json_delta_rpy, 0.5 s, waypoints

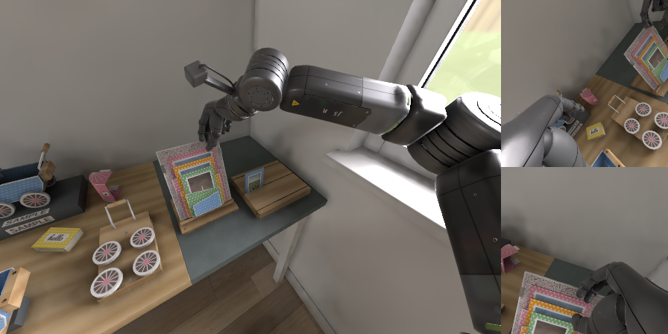R 568 15 1036, 3 36 -93, 96 24 12, 22, tips 15 28 124, 24 65 125, 6 65 125, -10 40 66, -21 39 59. L 339 323 1122, 0 0 -100, -100 0 0, 96, tips 15 12 123, 21 -106 124, 4 -106 125, -13 -107 122, -28 -104 102. Base. Head -11 29. Camera 169 -15 1270, 76 -16 -63, -18 -98 3

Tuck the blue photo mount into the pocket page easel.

{"right": {"position": {"x": 21.3, "y": -129.6, "z": -82.7}, "rotation": {"roll": -16.8, "pitch": -3.5, "yaw": 4.7}, "thumb": {"thumb_x": -0.1, "thumb_y": -0.4, "thumb_z": 0.0}, "index": {"index_x": 0.0, "index_y": -0.1, "index_z": 0.0}, "middle": {"middle_x": 0.0, "middle_y": 0.3, "middle_z": 0.4}, "ring": {"ring_x": 0.0, "ring_y": 0.0, "ring_z": -0.2}, "little": {"little_x": 0.3, "little_y": 0.0, "little_z": 0.0}}, "left": {"position": {"x": 0.1, "y": -0.4, "z": 0.1}}, "base": {"forward": -0.2, "left": -0.1, "turn_left": 0.0}}
